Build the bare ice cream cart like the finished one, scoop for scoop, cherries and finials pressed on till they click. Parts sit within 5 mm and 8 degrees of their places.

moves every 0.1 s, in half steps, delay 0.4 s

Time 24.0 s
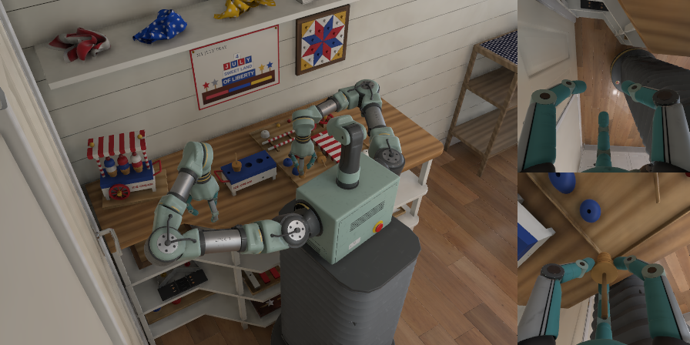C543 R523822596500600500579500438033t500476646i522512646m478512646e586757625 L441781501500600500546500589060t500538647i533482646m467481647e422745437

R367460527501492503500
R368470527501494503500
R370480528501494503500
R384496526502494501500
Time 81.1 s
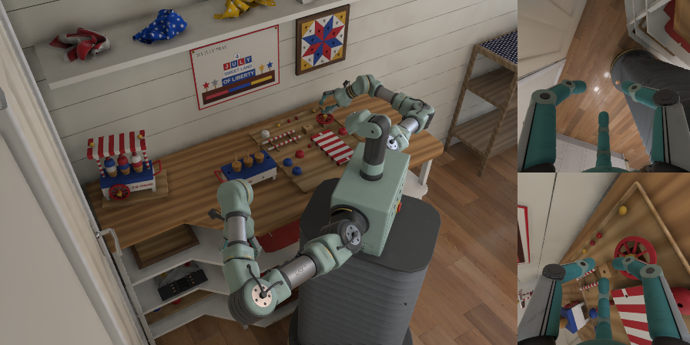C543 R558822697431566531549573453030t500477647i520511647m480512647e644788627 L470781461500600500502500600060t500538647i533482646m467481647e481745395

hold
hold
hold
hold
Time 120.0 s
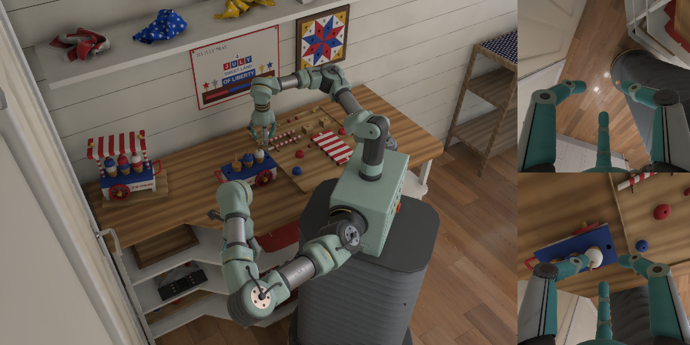C543 R489801618500600500592500462049t500467647i528517647m472516647e554747638 L469782461500600500502500600060t500538647i533482646m467481647e481745395

R622526585501544498500
R623528583500544500500
R623530583500544500500
R623532583500544500500
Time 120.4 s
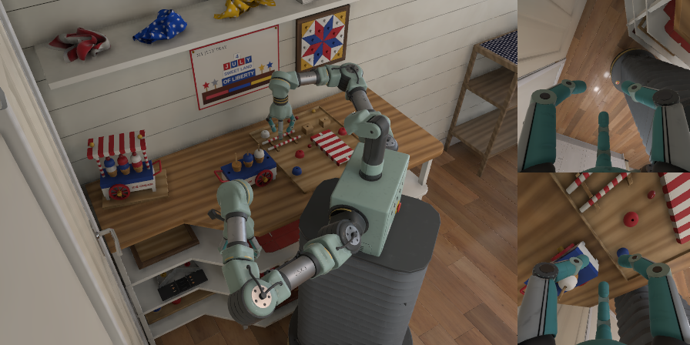C543 R507804631500600500581500442049t500467647i528517647m472516647e574751645 L469781461500600500502500600060t500538647i533482646m467481647e481745395

R623534583500544500500
R620536584501544498500
R621536582501546498500
R619538581501546498500
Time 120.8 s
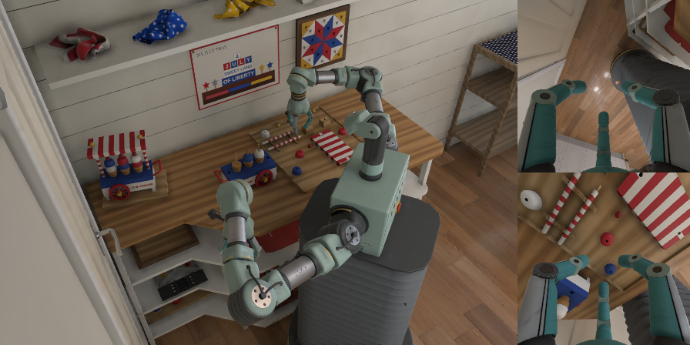C543 R525809644500600500566500425049t500467647i528517647m472516647e593757647 L469781461500600500502500600060t500538647i533482646m467481647e481745395

R619542581500546500500
R619546581500544500500
R617550580500544500500
R613554579501544498500
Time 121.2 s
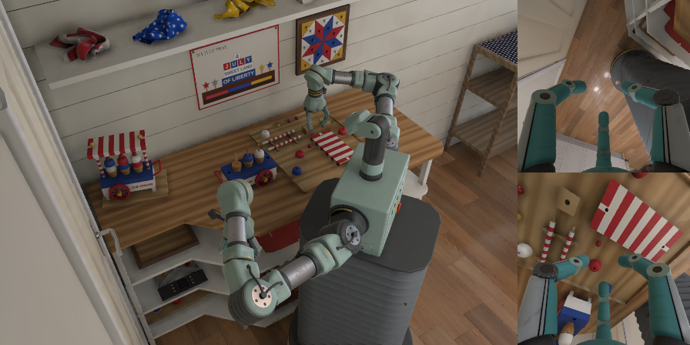C543 R543814657500600500546500411049t500467647i528517647m472516647e610764645 L469781461500600500502500600060t500538647i533482646m467481647e481745395

R609558574501542498500
R594560563501538498500
R578560551501534498500
R555552534503526499500
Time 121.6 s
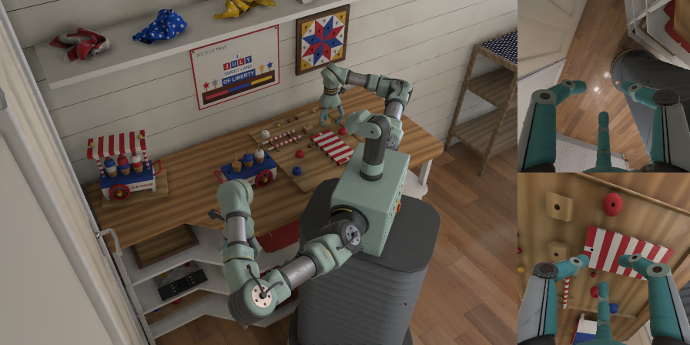C543 R561822670500600499524500403049t500467647i528517647m472516647e624769641 L469781461500600500502500600060t500538647i533482646m467481647e481745395

R535544520502520501500e510512493
R516526508502512501500e504512495
hold
R503502499
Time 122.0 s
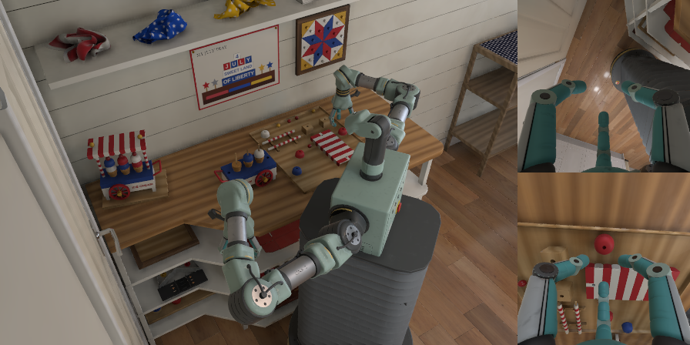C543 R575831680500600499504499400049t500467647i528517647m472516647e631772638 L469781461500600500502500600060t500538647i533482646m467481647e481745395

hold
hold
hold
hold
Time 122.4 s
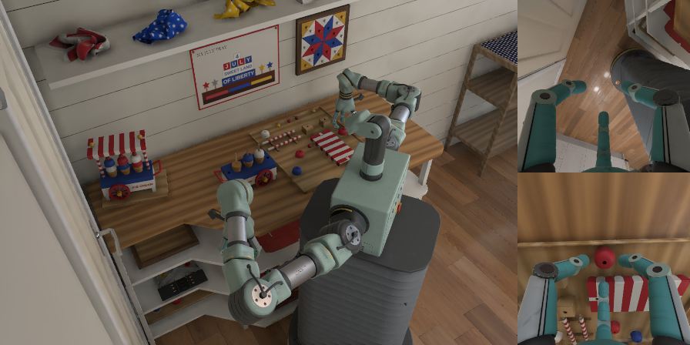C543 R578836682500600500497500400049t500467647i528517647m472516647e632774637 L469781461500600500502500600060t500538647i533482646m467481647e481745395

hold
R499496497
R498496495
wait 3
R501496498
hold
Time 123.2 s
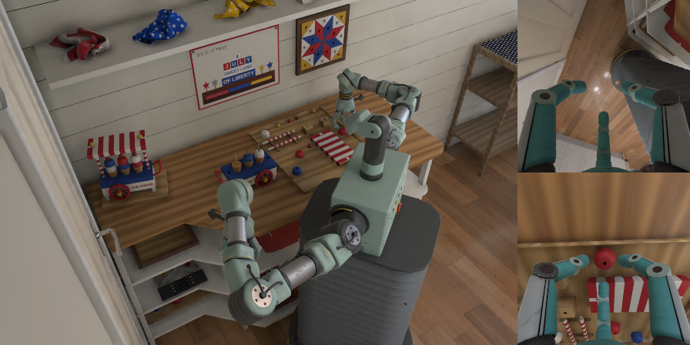C543 R578836682500600500497500400049t500467647i528517647m472516647e632774637 L469781461500600500502500600060t500538647i533482646m467481647e481745395

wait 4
R503510497
R503524497
R503536497
R503540497
R501534498
R502524496
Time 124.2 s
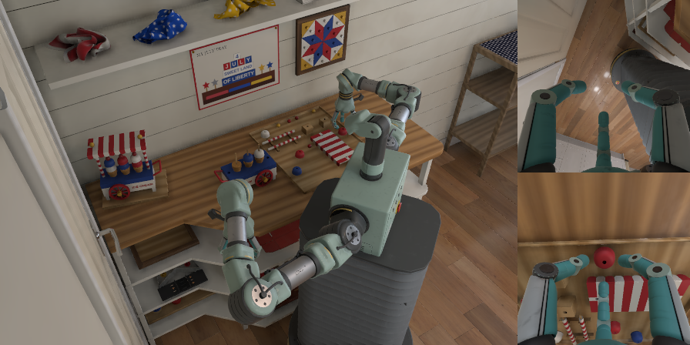C543 R578836682500600500497500400049t500467647i528517647m472516647e632774637 L469781461500600500502500600060t500538647i533482646m467481647e481745395

R501514498
hold
hold
Rt500505500i496497500m504498500
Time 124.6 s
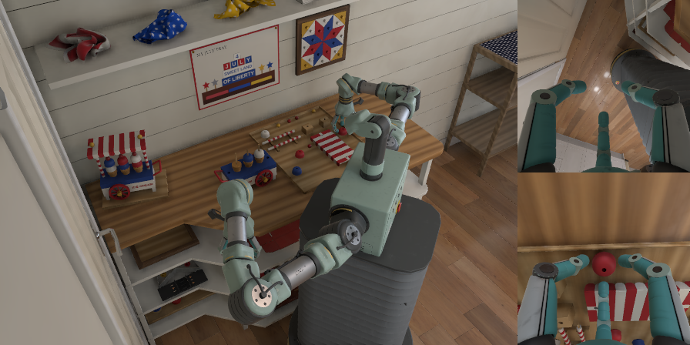C543 R578842682500600500497500400049t500467647i528517647m472516647e632774637 L469781461500600500502500600060t500538647i533482646m467481647e481745395

Ri495497500m505497500
Rt500506500i495497500
Rt500506500i495497500m505497500
Rt500502499i496498499m503498499
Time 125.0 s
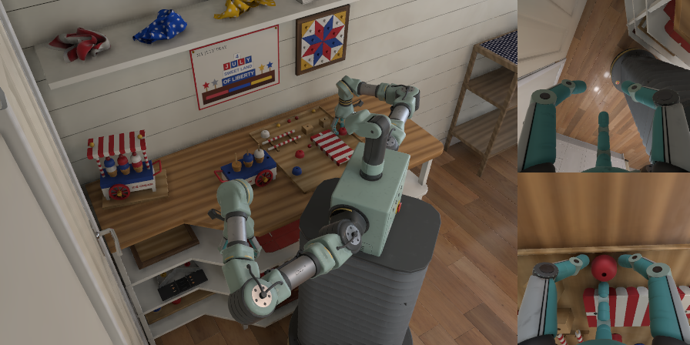C543 R578844682500600500497500400049t500467647i528517647m472516647e632774637 L469781461500600500502500600060t500538647i533482646m467481647e481745395

Rt500505497i491495496m508496496
Rt500510495i486492493m514492493
Rt500513495i483491492m517491492
Rt500512496m516492493
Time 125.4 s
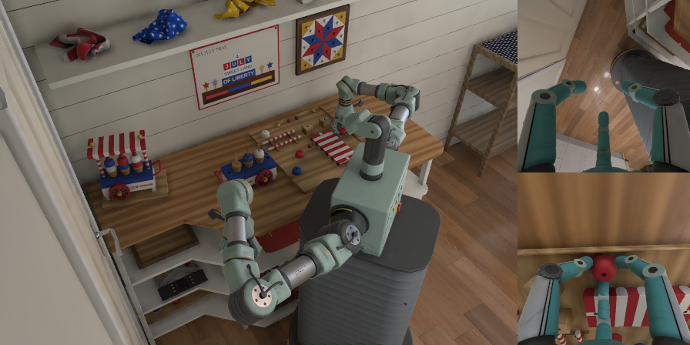C543 R578845682500600500497500400038t500473647i523514647m476513647e632774637 L469781461500600500502500600060t500538647i533482646m467481647e481745395

Ri484491493
Rt500511496
hold
hold
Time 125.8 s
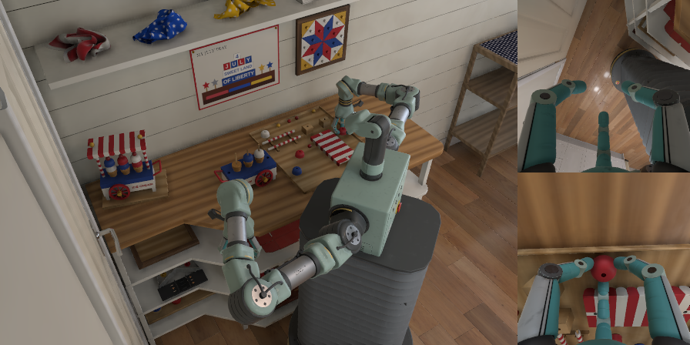C543 R578845682500600500497500400034t500475646i522512646m478512646e632774637 L469781461500600500502500600060t500538647i533482646m467481647e481745395

R502474496
R498450495
R483420485
R464400472
R439396456
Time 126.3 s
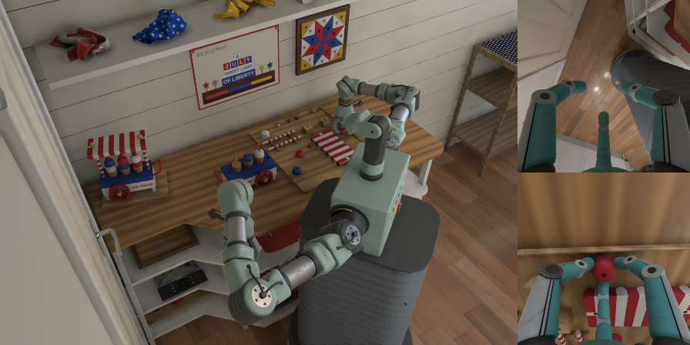C543 R578844682500600500497500400034t500475646i522512646m478512646e632774637 L469781461500600500502500600060t500538647i533482646m467481647e481745395

R419400443
R404412431
R396422425
R393430422
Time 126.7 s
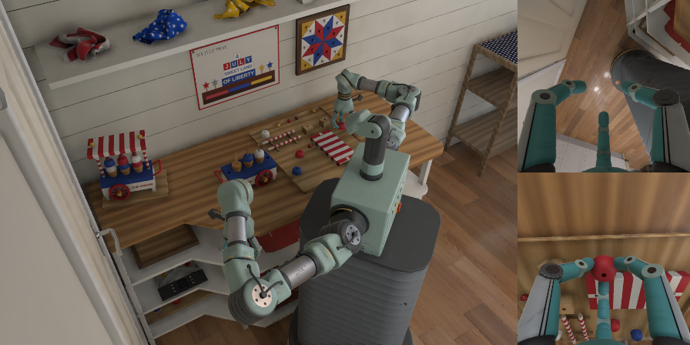C543 R575833680500600500497500400034t500475646i522512646m478512646e632774637 L470781461500600500502500600060t500538647i533482646m467481647e481745395

R389436420
R387440419e411456525
R386444419
R386448419
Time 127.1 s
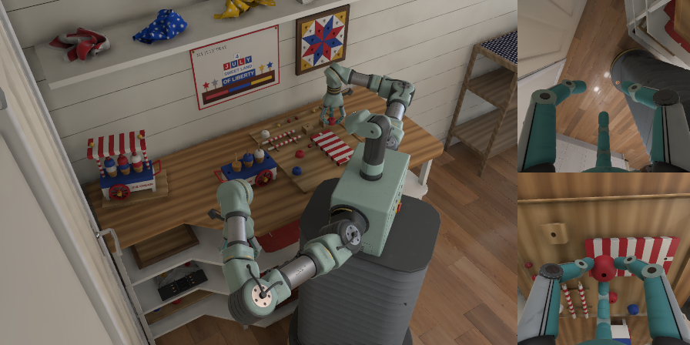C543 R561820670500600500497500400034t500475646i522512646m478512646e626770640 L469781461500600500502500600060t500538647i533482646m467481647e481745395

R384450418
R384454418
R382456417
R382460417
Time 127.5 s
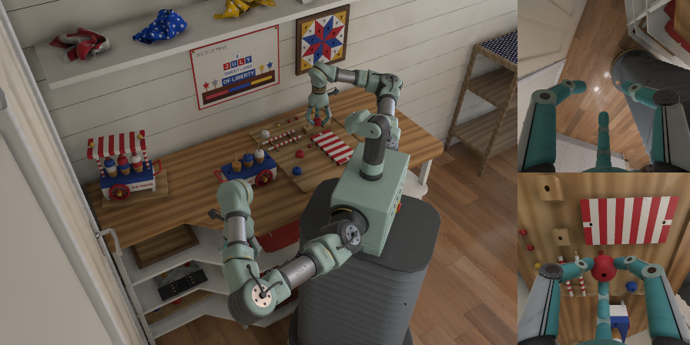C543 R543812658500600500497500400034t500475646i522512646m478512646e613764644 L469781461500600500502500600060t500538647i533482646m467481647e481745395

R382460417
R381462414
R381464414
R381466414
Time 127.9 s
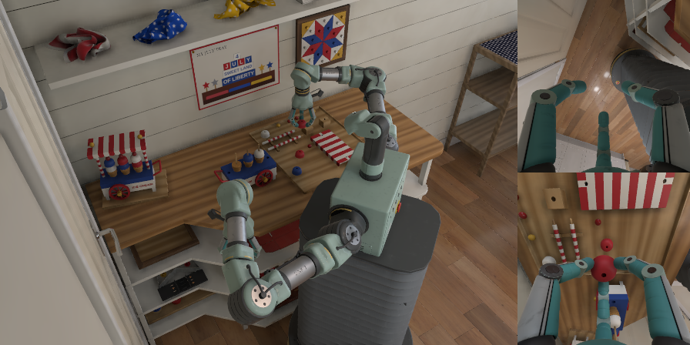C543 R525805646501600500497500400034t500475646i522512646m478512646e597757647 L469781461500600500502500600060t500538647i533482646m467481647e481745395

R380468416
R380472416
R380474416
R381478414
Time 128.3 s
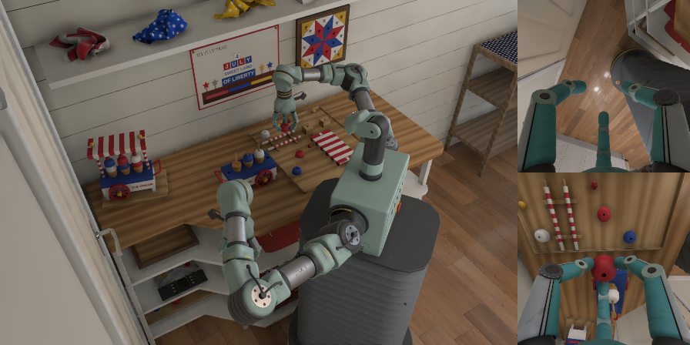C543 R507799633501600500497500400034t500475646i522512646m478512646e577752645 L469781461500600500502500600060t500538647i533482646m467481647e481745395

R380480416
R380484416
R384490418
R396498425
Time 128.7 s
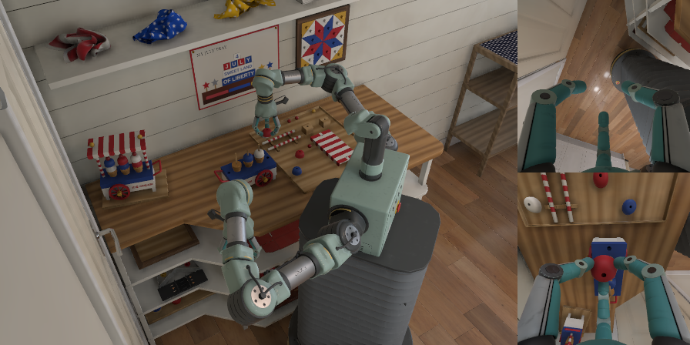C543 R488796621501600500497500400034t500475646i522512646m478512646e557748640 L469781461500600500502500600060t500538647i533482646m467481647e481745395

R410508437
R435514455
R459520470
R481516484
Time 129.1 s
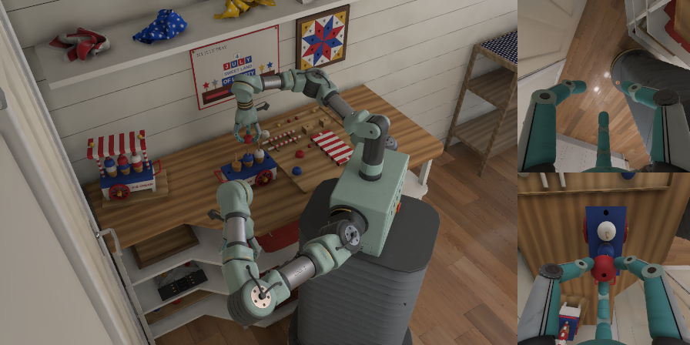C543 R469793608501600500497500400034t500475646i522512646m478512646e538745629 L469781461500600500502500600060t500538647i533482646m467481647e481745395

hold
hold
hold
hold
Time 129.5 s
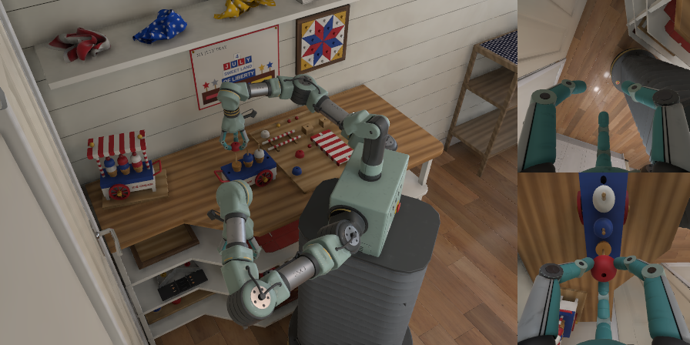C543 R458796601501600500497500400034t500475646i522512646m478512646e527746619 L469782460500600500502500600060t500538647i533482646m467481647e481745395

hold
R504498502
R505498504
hold
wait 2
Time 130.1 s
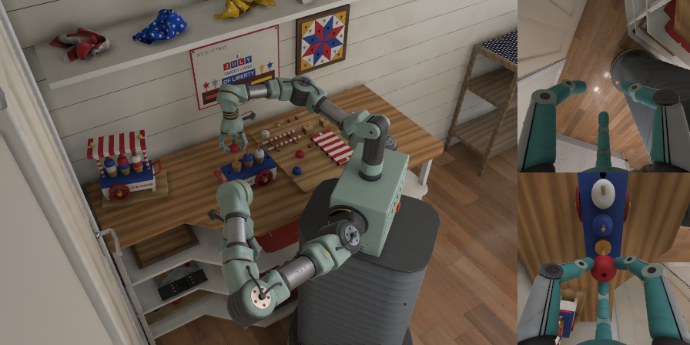C543 R458797600500600500497500400034t500475646i522512646m478512646e526747618 L469781461500600500502500600060t500538647i533482646m467481647e481745395

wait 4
R505506503
R505516503
R505524503498500499500
R504528500
R504532500
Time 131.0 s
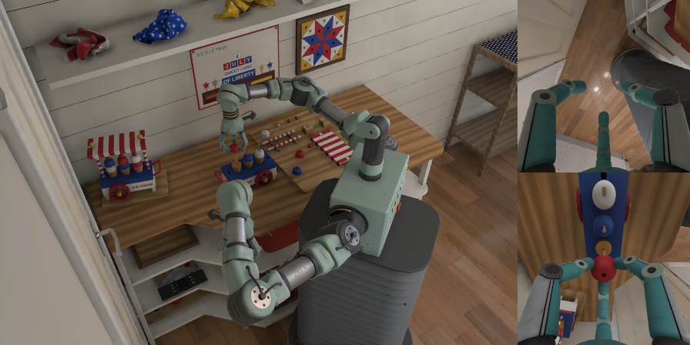C543 R458797601500600500497500400034t500475646i522512646m478512646e526747619 L469781461500600500502500600060t500538647i533482646m467481647e481745395

R504536500
R504546502
R504556502
R504560502
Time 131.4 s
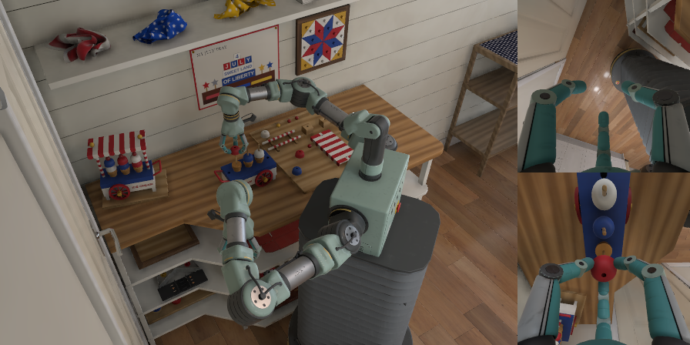C543 R458801601501600499497499400034t500475646i522512646m478512646e526749620 L469781461500600500502500600060t500538647i533482646m467481647e481745395

R502556501
R502544501
R502530501t500508497i488493494m512494495
R504516500t500503499i496498498m504498498
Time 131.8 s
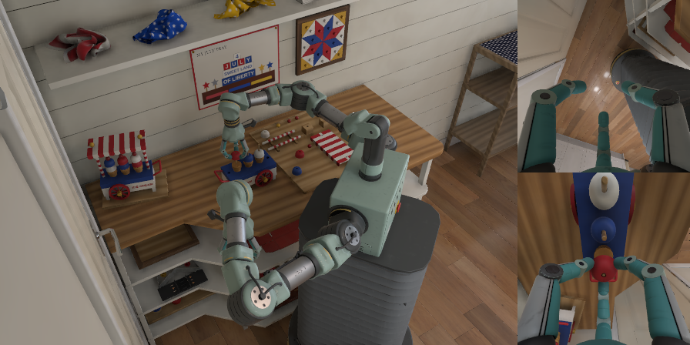C543 R458808601501600499497499400034t500475646i522512646m478512646e526753621 L469781461500600500502500600060t500538647i533482646m467481647e481745395

R504506500t500499500i501500500m499500500
Rt500498500i502501500m498501500
Rt500497500i503501500m497501500
Rt500496500i503502500m497502500
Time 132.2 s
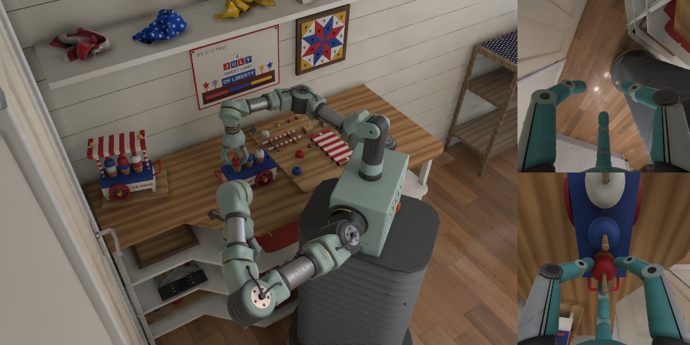C543 R458815601501600499497499400034t500475646i522512646m478512646e526759622 L469781461500600500502500600060t500538647i533482646m467481647e481745395

hold
Ri503502500m498502500
Rt500498500
hold
hold
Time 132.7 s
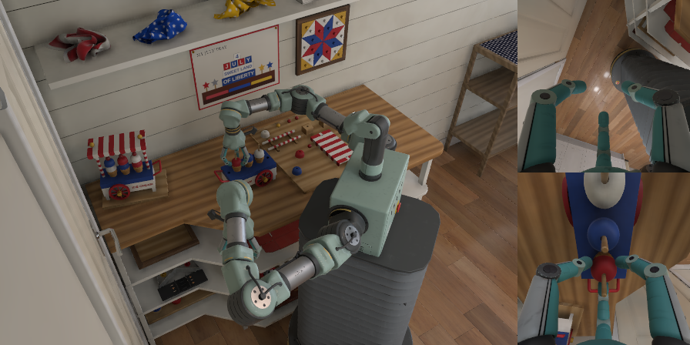C543 R458816601501600499497499400041t500471646i525514646m475514646e526759622 L469781461500600500502500600060t500538647i533482646m467481647e481745395

Rm499501500
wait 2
R504476502
R504452502
R504422502
R506404501t500496500i503502500m497501500
R521400512500498500500
